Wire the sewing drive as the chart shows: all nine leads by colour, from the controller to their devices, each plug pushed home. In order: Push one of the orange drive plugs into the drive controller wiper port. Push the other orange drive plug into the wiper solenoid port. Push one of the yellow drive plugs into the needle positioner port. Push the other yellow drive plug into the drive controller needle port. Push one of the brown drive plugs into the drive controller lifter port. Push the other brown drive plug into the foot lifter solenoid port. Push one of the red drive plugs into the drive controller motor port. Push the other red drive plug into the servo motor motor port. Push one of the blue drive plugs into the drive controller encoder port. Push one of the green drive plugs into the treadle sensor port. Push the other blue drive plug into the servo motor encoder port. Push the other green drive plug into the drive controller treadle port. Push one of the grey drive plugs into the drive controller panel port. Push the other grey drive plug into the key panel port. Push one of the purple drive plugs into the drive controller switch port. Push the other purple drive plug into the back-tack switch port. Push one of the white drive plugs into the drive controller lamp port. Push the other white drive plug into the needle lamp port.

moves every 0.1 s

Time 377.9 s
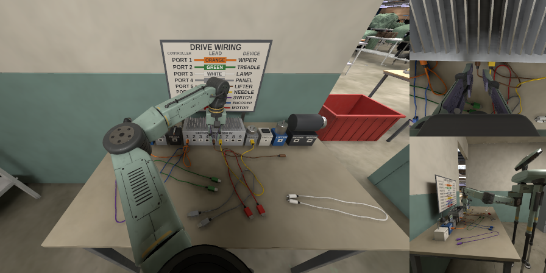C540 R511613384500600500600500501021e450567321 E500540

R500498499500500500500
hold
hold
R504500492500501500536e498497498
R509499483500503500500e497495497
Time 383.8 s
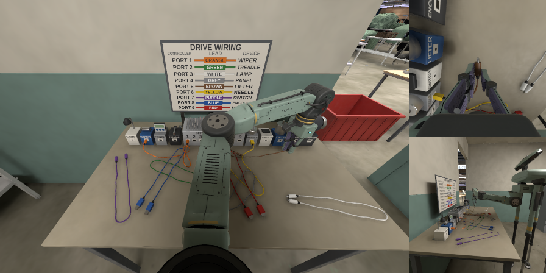C540 R594613366500600500526500403013e510567336 E500540

R505492499500460499500e505493499
R505498504500460499500e503493498
R504501507501460499500
R504503509501459499500
R505504510501458499500
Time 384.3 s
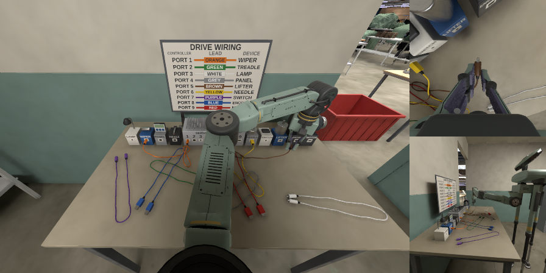C540 R597612368501600502585500447013e513565335 E500540

R505507513501459500500e510499498
R505511516501463500500e511500498
R503516520501475500500
R501521521501488500500
R500519519501495500500
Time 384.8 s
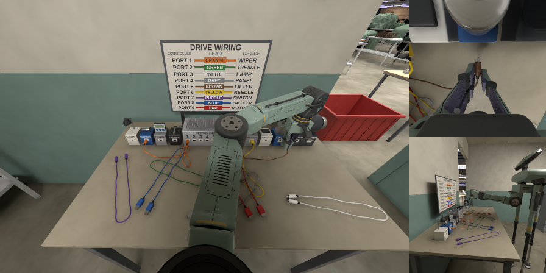C540 R599619377499600503600501498013e519568334 E500540

R500512513
R500505508
R500503504
R500501502
hold
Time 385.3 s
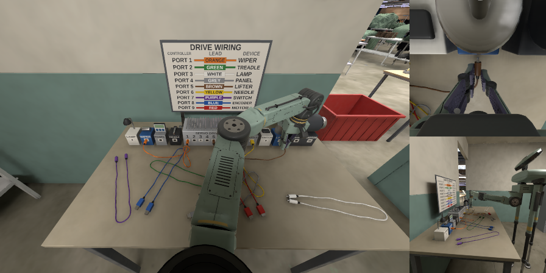C540 R599623381500600503600500500013e521570334 E500540

hold
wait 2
R500500501
R500500502500499500500
R501500504500498500500
R501500505
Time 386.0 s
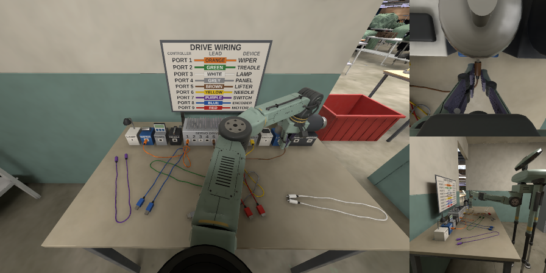C540 R599623382500600503600500501013e522570334 E500540

R500500505
R500500506
R500499506
R500500506
R500500506
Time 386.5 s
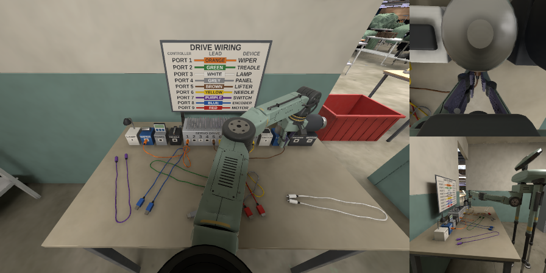C540 R599623385499600503600500501013e524570333 E500540

R500500507
R500500509
R500500510
R500500510
R500500511
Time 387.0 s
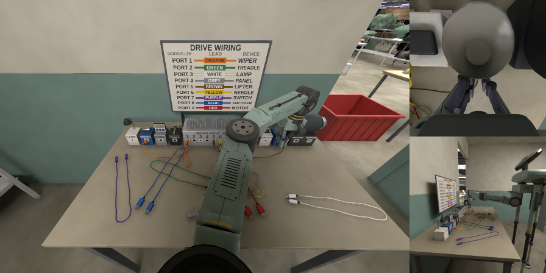C539 R599623387499600501600501501013e527571333 E500540

R500500513
R500500515
R500502501500500500500
hold
hold
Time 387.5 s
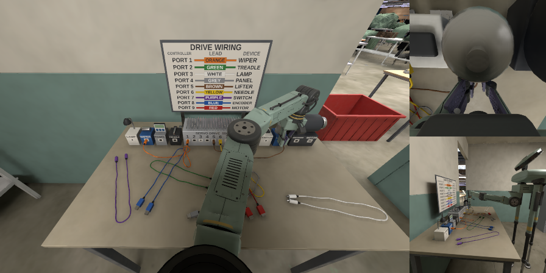C540 R599623386499600500600501501013e528571332 E500540

hold
hold
hold
R500500500
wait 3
R500500500500500500510
R500500500500500500507
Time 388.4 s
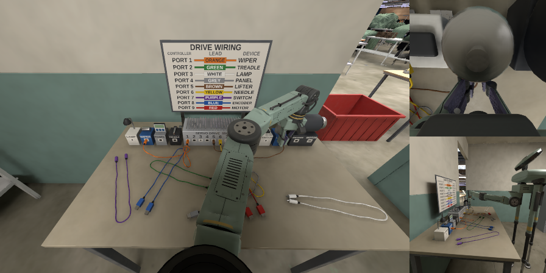C540 R599623387499600500600501501016e528571332 E500540

hold
hold
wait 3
R500499500
R500496500
R501490499
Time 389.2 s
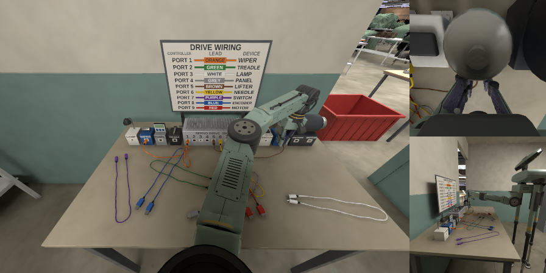C540 R599621387499600500600501501020e528571332 E500540

R501484497
R500481493
R500481490
R500485491
hold
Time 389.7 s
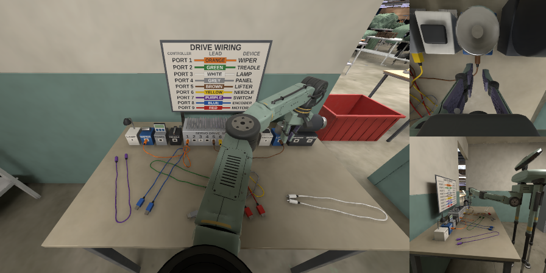C540 R599613383499600501600501501020e527567332 E500540

hold
hold
R499500498500501500536
R497499491500503500500
R494499482499505500500
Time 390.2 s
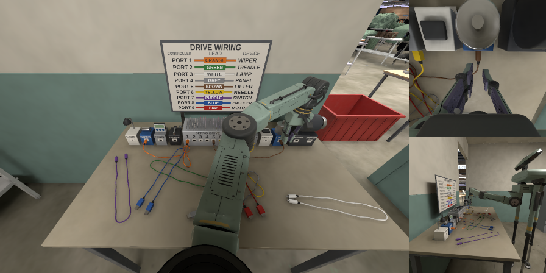C540 R599613381499600501600501499020e525567333 E500540

R489498469498510500500e470498507
R484496458498515499500e461497508
R479496454498524499500e460499507
R477497456498532500500e463502504
R477498461498539500500e469504503
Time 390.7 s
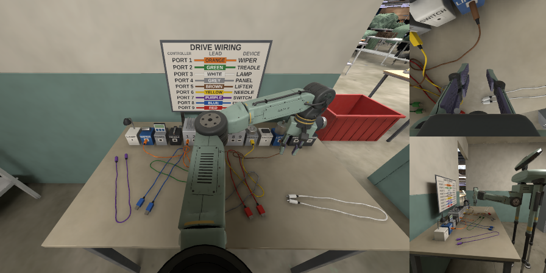C540 R589611359499600499591500458042e505566336 E500540

R478498468498543500500e472505501
R478499473498545499500e474495499
R478500475498545499500e473490497
R479498475499544500500e477497498
R479499475499544500500e478502498
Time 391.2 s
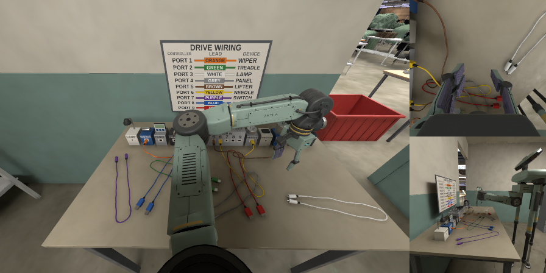C540 R577611344499600498531499405056e491565336 E500540

R479500476499544499500e476492495
R479499476499543499500e478494495
R478499475499544500500e478502496
R479499475499543500500e480498495
R479499475499544499500e479493493
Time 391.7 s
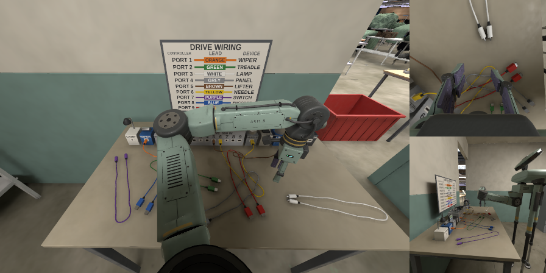C540 R566610331499600498453498412056e478564333 E500540

R479499475499543499500e481502495
R478501474499543500500e480509496
R477503473499542500500e480500493
R477508472499535500500e478499492
R479513473499525500500e480504493
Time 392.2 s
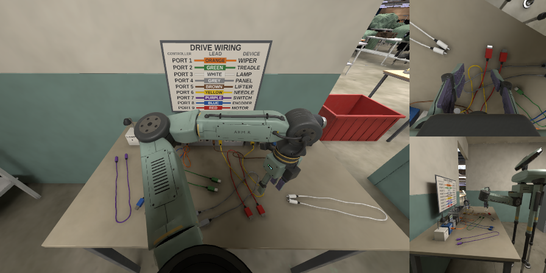C540 R554612316499600498406499465056e467564329 E500540

R484515478499514500500
R489513485499506500500
R494508491
R497505495
R499502498500500500500
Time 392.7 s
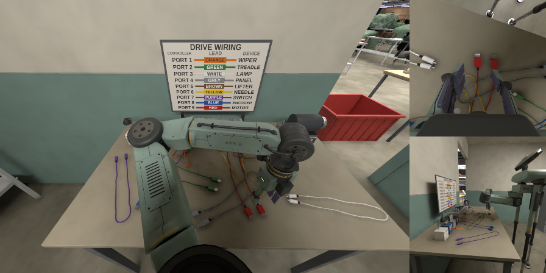C540 R550617310499600498404499473056e462567328 E500540

hold
R500500500
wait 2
R499505501499500500477
R499512501498499500500
R499520501498499499500
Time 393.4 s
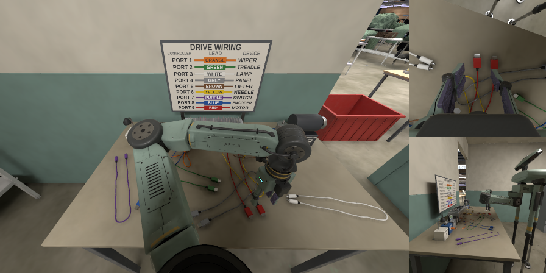C540 R549619310499600496404498473052e461569328 E500540

R500524501499499499500
R500522500
R500517499
R500511499e498504500
R500505500e498500500
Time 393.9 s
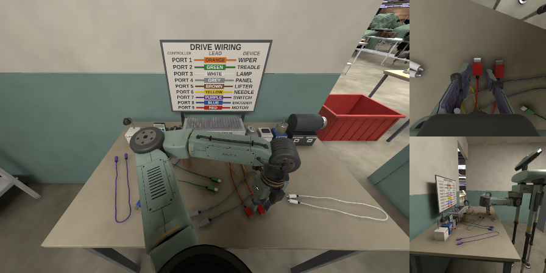C540 R549630310500600495404499472033e460575328 E500540

Re499500500
hold
hold
hold
hold
